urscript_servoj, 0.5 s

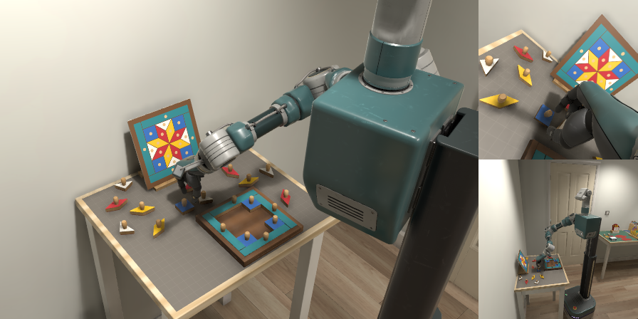R joints 54 33 -88 106 18 -81 93, 503 -47 64, -1 0 -100, 98 -21 -1, 15, tips 15 26 124, 15 69 125, 6 43 74, -10 40 66, -21 39 60. Torso joints 817. Camera -163 673 923, 46 -65 -61, -80 -60 3
servoj([0.9354, 0.5836, -1.5427, 1.8446, 0.3178, -1.4155, 1.6200])
rq_move(214)
set_thumb([0.015, 0.026, 0.124])
set_index([0.015, 0.069, 0.125])
set_middle([0.006, 0.043, 0.074])
set_ring([-0.010, 0.040, 0.066])
set_little([-0.021, 0.039, 0.060])
set_torso([0.817])

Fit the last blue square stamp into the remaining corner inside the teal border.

servoj([0.9391, 0.5624, -1.5333, 1.7708, 0.3239, -1.3672, 1.5951])
rq_move(215)
set_index([0.015, 0.068, 0.125])
